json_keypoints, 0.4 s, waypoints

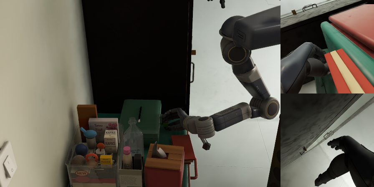R 459 77 428, 0 0 -100, 100 0 0, 96, tips 15 -12 123, 21 106 124, 4 106 125, -13 107 122, -28 104 102. L 184 450 26, 55 72 -42, -78 62 3, 0, tips 31 -49 120, 23 -51 124, 4 -50 123, -12 -48 122, -28 -50 109. Camera -1004 970 984, 81 -28 -52, -35 -94 -4
{"right": {"points": [458.9, 77.3, 547.9, 400.6, 77.1, 428.0, 516.6, 77.1, 427.8], "thumb": [14.9, -12.0, 123.1], "index": [21.1, 105.6, 124.2], "middle": [3.9, 106.3, 125.3], "ring": [-12.6, 106.7, 121.6], "little": [-28.2, 104.3, 102.2]}, "left": {"points": [117.4, 363.3, 76.8, 175.7, 455.9, 26.6, 191.4, 443.5, 25.9], "thumb": [31.3, -49.2, 120.0], "index": [23.3, -50.5, 124.4], "middle": [3.9, -50.0, 123.4], "ring": [-12.5, -48.3, 121.7], "little": [-27.8, -50.3, 109.4]}}

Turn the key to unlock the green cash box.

{"right": {"points": [458.8, 77.4, 547.9, 400.6, 77.2, 428.0, 516.6, 77.3, 427.9]}, "left": {"points": [117.0, 363.9, 78.5, 172.7, 458.2, 27.8, 193.1, 442.2, 27.1], "thumb": [18.2, -34.7, 124.1], "index": [21.7, -58.4, 124.8], "middle": [4.3, -59.3, 125.1], "ring": [-12.5, -56.5, 121.7], "little": [-27.6, -60.2, 109.3]}}
